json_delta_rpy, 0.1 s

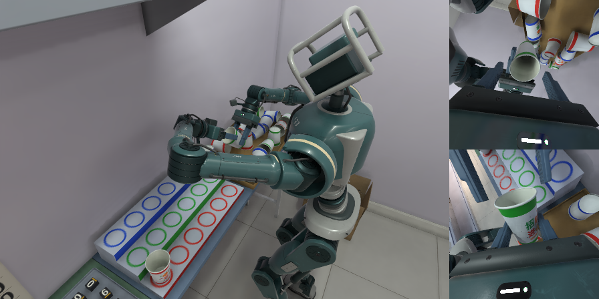R 367 -3 1055, 7 64 -77, 93 -32 -18, 51. L 389 44 1103, -33 -79 -52, 94 -26 -21, 82. Base. Camera -64 815 1703, 41 -69 -60, -86 -51 -1

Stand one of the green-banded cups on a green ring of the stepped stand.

{"right": {"grip": 0.45}, "left": {"position": {"x": -2.5, "y": -4.8, "z": -3.4}, "rotation": {"roll": 0.1, "pitch": -0.3, "yaw": 0.2}}}
